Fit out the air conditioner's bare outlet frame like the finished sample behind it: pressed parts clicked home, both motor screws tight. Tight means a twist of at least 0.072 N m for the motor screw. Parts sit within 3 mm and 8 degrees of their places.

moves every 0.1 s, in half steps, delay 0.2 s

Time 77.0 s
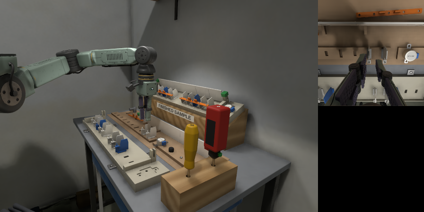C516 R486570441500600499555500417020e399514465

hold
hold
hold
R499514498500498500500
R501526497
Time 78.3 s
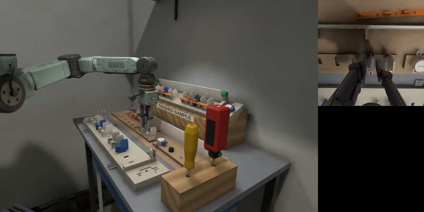C516 R487577441500600500556500417019e400518466

hold
hold
hold
hold
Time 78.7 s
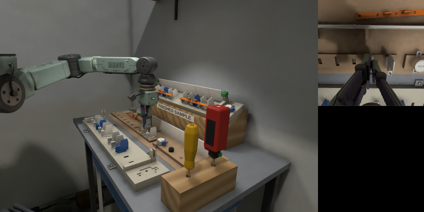C516 R487577441500600500556500417002e400518466

hold
hold
hold
R500486500
R499472498
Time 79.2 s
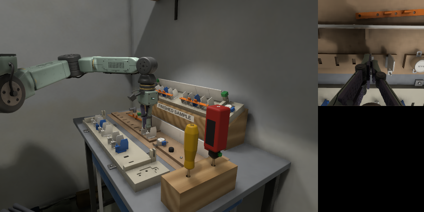C516 R487577441500600500556500417001e400518466

R496448489
R494432473
R488432445
R481446421
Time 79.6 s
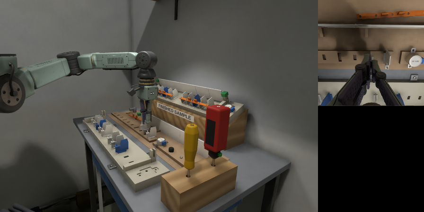C516 R486568439500600500556500417001e399513465

R477466405
R475478397
R474494396
R476502395
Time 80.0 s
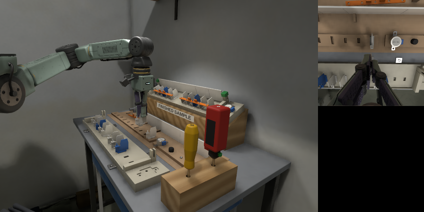C516 R482560421500600501556500417001e402507462

R475514393498502501500
R477524398e542490486
R479542418e539496488
R486552442
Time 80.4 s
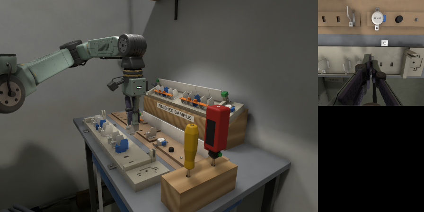C516 R476563397500600501555501417001e410504460

R491550468
R498538488
R499520498
hold
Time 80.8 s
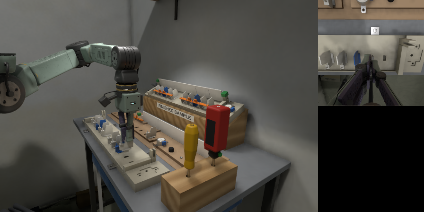C516 R474572391500600500555500417001e415506459

hold
hold
R501506502
R502514499
R502522499
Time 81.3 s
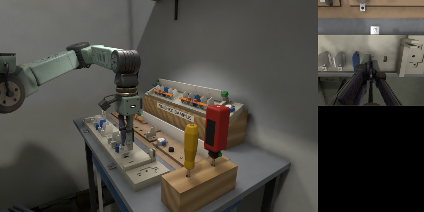C516 R474573391500600500555500417001e415506459

R500522500
R500520500
R500518500
hold
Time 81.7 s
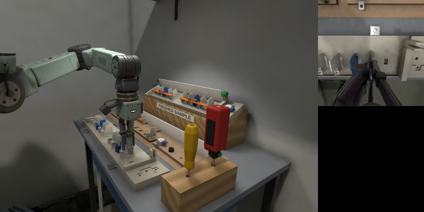C516 R475576391500600500555500417001e415508459

R500518500
hold
R500516500
R500510500
R500502500
R500496500
R500494500
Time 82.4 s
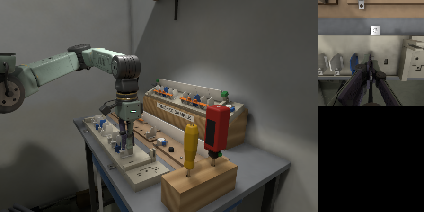C516 R475576391500600500555500417001e415508459

R500492500
hold
hold
R500496500
R500498500500500500510
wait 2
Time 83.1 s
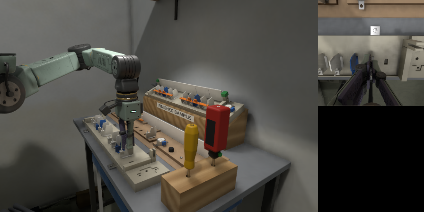C516 R475576391500600500555500417004e415508459

hold
hold
hold
R500488500
R501474502
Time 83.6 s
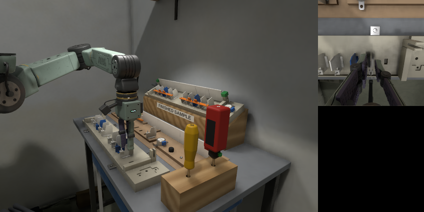C516 R475576391500600500555500417016e415508459

R505464513
R511466528500500500504
R525474557
R536484581
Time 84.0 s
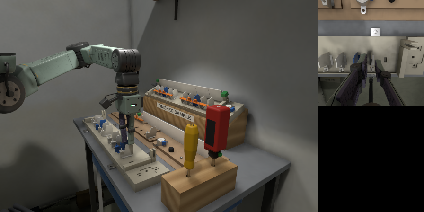C516 R476570394500600500555500417016e413506459

R545492596
R546496598
R545496601
R544496599
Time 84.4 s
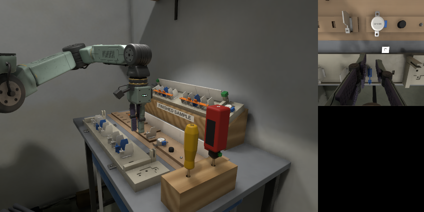C516 R484567412500600500555500417020e408508461

R540504588
R532514569
R519522542
R510524517
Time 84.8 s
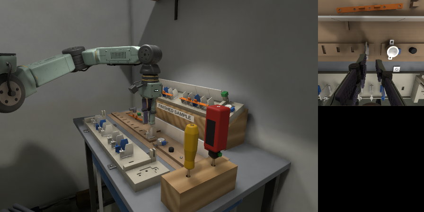C516 R492568430500600499555500417020e408511462

R501518502
hold
R500500500
hold
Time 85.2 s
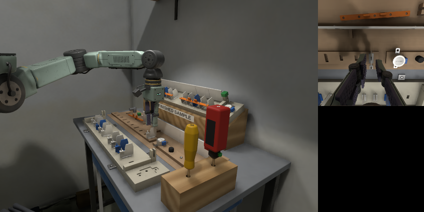C516 R493571432500600500555500417020e408513463

R502502499
R502512499500498500500
R500524500
R500530500
R499526498
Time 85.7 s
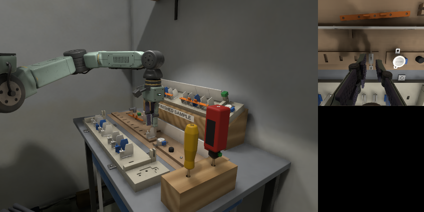C516 R493573432500600500556500417020e408514463

R500514500
R500506500
hold
hold
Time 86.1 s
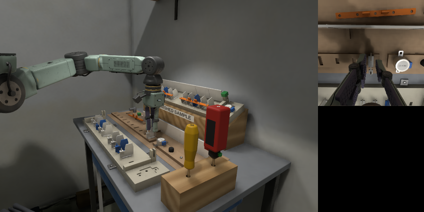C516 R493577432500600500556500417020e408516463

R500500500500500500480
hold
hold
hold
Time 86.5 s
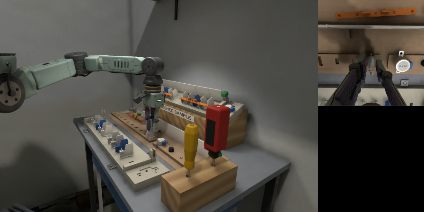C516 R493577432500600500556500417015e408516463

hold
hold
hold
hold
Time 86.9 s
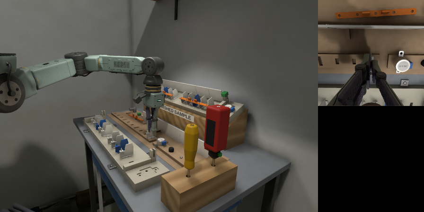C516 R493577432500600500556500417001e408516463

hold
hold
R500486500
R499472498
R499448489
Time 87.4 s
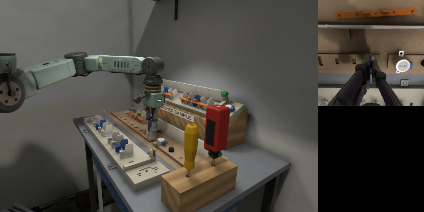C516 R493577432500600500556500417001e408515463

R493434474
R487432448
R479444422
R475464406
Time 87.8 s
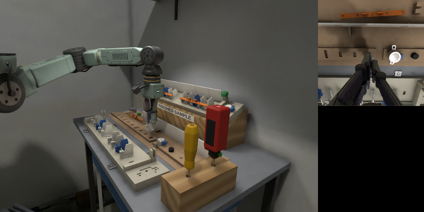C516 R491563424501600500556500417001e408509462

R474480400
R474494396
R473502394
R472514397498502501500e537484480
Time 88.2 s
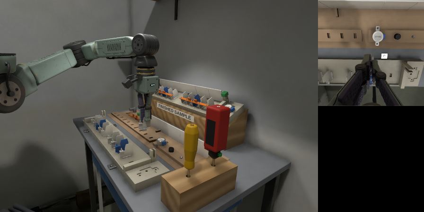C516 R486559407500600501556500417001e413504459

R473526403
R478542420
R486552442
R491548468
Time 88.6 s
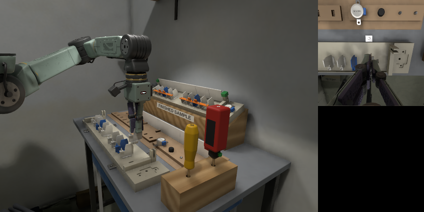C516 R481564387500600501555501417001e421502454

R498536488
R499520498
hold
hold
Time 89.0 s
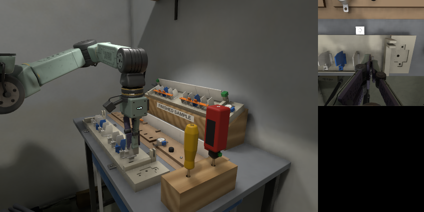C516 R480572383500600500555500417001e424504454

hold
R501508502
R501516502
R500520500
R500520500
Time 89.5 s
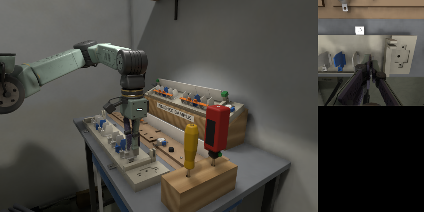C516 R480573383500600500555500417001e425505454

R500520500
R500518500
R500520500
hold
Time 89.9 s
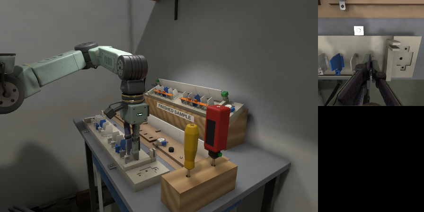C516 R480576383500600500555500417001e425506454

hold
R501516502
R501510502
R501502502
R501498502
R501494502
hold
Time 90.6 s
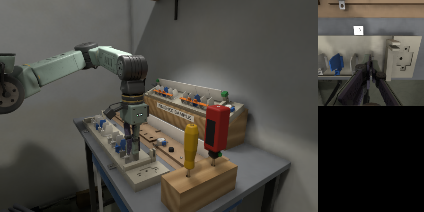C516 R480576383500600500555500417001e425506454

hold
hold
R501496502
R501498502500500500510
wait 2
R500500500
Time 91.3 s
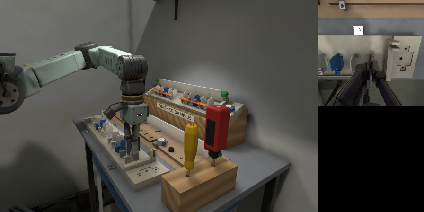C516 R480576383500600500555500417004e425506454

hold
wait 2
R500486500
R501472502
R511464515
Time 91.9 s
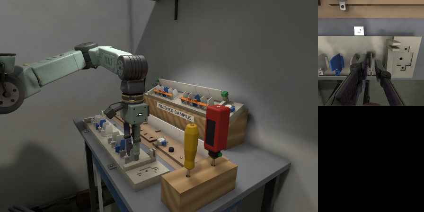C516 R480576383500600500555500417016e425506454

R520470532500500500536
R540484560
R556498581
R564506595
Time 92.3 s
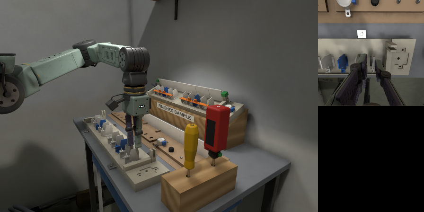C516 R483569387500600500555500417018e422505455

R564510595
R560516590
R551522575
R533526546
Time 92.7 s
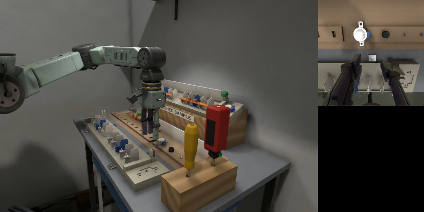C516 R497571408500600499555500417052e421509457

R515528519
R505520504
R500508500
hold
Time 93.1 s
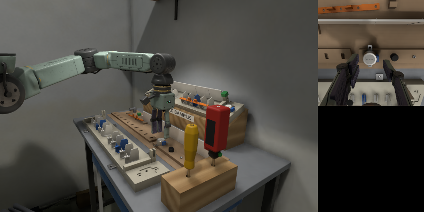C516 R502576415500600500555500417052e422513457

hold
hold
hold
R500510500
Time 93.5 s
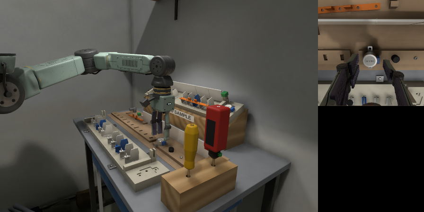C516 R502576414500600500555500417052e422513457

R500522500
R499526498
R499522498
R500514500
hold
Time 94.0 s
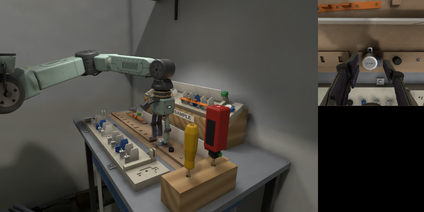C516 R502580414500600500555500417052e422515458

hold
R500498500500500500478
hold
hold
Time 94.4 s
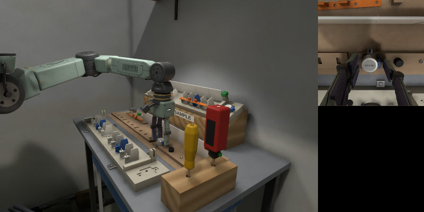C516 R502581414500600500555500417050e422515458

hold
hold
hold
hold
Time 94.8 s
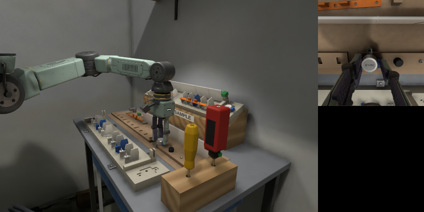C516 R502581414500600500555500417039e422515458

hold
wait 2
R500488500
R499472498
R497446490
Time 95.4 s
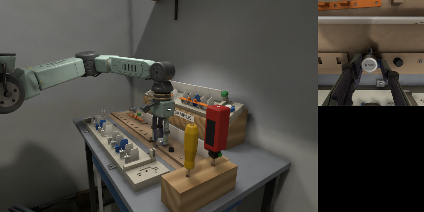C516 R502581414500600500555500417038e422515458

R495428478
R492424452
R487432427
R484456406
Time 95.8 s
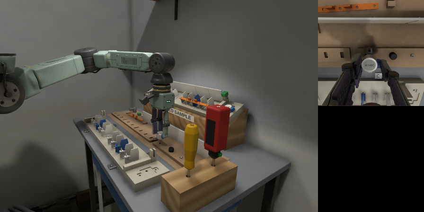C516 R501569411500600500555500417038e423508456

R482476398
R481490392e541476466
R479500393
R480514394e552508466
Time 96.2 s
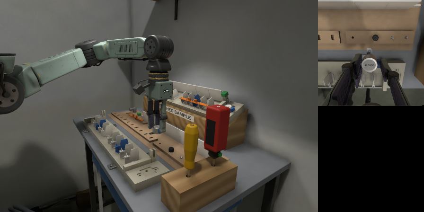C516 R497561389500600500555500417038e430502450

R480526399e560534469
R484544417e553538473
R488552442
R494550469
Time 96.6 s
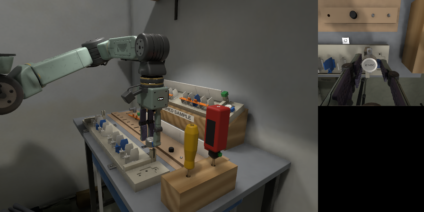C516 R493566369500600501555500417038e441506443

R499536489
R499518498
R500506500
hold
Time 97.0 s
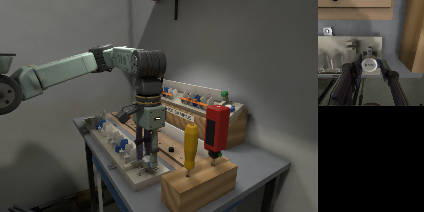C516 R492574365500600500555500417038e444509441

hold
R500506500
R500512500
R500518500
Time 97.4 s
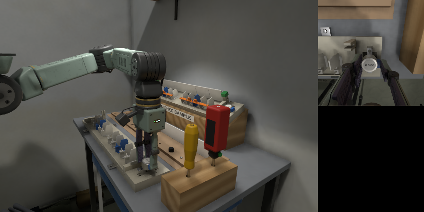C516 R492575365500600500555500417038e444509441

R500516500500498500500
R500516500
R500512500
R500510500
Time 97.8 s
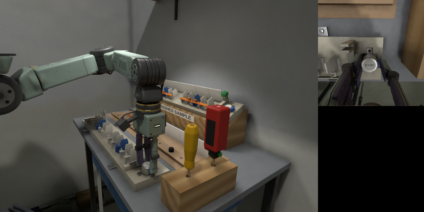C516 R492578365500600500556500417038e444511442

hold
hold
hold
R501502502
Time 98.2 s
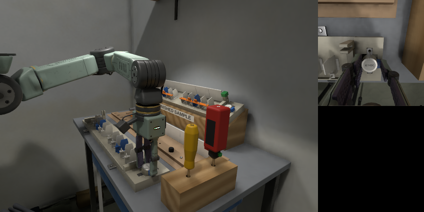C516 R492579365500600500556500417038e444511442

R501500502500500500510
R501500502500500500505
hold
hold
hold
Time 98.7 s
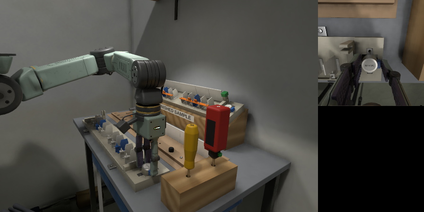C516 R493579365500600500556500417043e444511442

hold
R500486500
R502470499
R504444500500502500500
R508424502500506500473
R520410512500510500500
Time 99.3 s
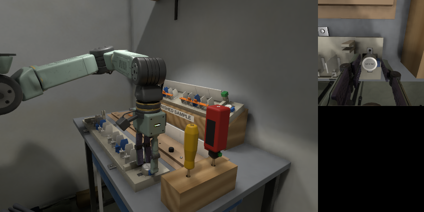C516 R493575365500600500556500417043e444509441

R535412517500516500500
R555426524501526502500
R568448531501534502500
R580474536500538500500
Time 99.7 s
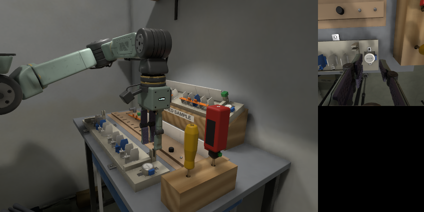C516 R498557368500600500548500412027e444503439

R581498539500540500500
R578526537502538499500
R574548534502536499500
R558572525501528497500
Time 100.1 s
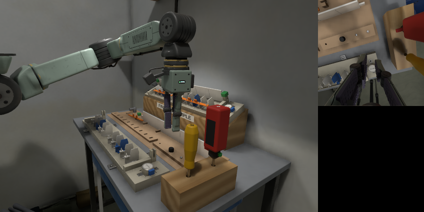C516 R516553376499600500520500402016e449507435

R543590520501520497500
R526598513501512497500
R515592506502506499500
R506570503
